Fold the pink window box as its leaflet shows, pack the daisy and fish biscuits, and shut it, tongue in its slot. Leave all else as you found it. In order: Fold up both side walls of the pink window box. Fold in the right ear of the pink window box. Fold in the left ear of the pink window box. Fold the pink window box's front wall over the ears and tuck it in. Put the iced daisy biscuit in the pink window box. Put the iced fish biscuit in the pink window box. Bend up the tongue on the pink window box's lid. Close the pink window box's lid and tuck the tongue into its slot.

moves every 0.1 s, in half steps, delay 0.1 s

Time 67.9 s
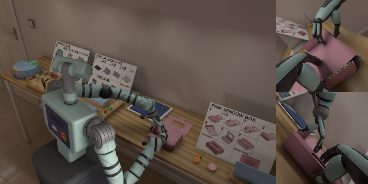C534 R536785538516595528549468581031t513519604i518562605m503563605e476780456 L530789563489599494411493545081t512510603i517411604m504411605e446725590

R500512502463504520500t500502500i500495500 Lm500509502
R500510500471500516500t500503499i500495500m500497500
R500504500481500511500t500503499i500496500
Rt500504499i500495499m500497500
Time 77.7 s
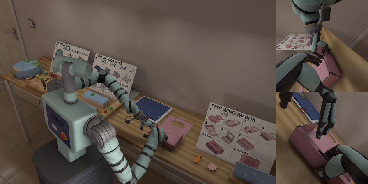C534 R536789537503600504553495585011t512532603i517555604m503555603e485777461 L514778554516598511410510542081t513510603i517411604m503411605e439709609

hold
Ri499498500
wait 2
Rt500504498
Ri500497499
Ri501497499
L496500500
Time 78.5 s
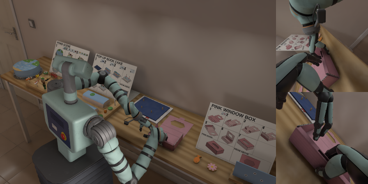C534 R536789537503600504553495585011t512532603i517556604m504555603e485777461 L513778553517598511410511542081t513510603i517411604m503411605e439710609

L496504498500498500500
Rm499498500 L496508498
R500498500500498500500 L496508498502498500500
R500500500t501506498m500501501 L498506498
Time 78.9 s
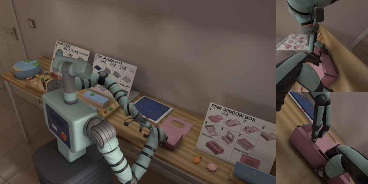C534 R536789537503600504552495585010t512532603i517555604m503555603e486777461 L513780552517598512409511541081t513510603i517409604m503411605e439711608

Rt502516494i500491498m500498500 L498504500
R498500502t504524488i500484495m501494498 Li501502501
Rm500493497 Li501503501
Ri499484494m500492497
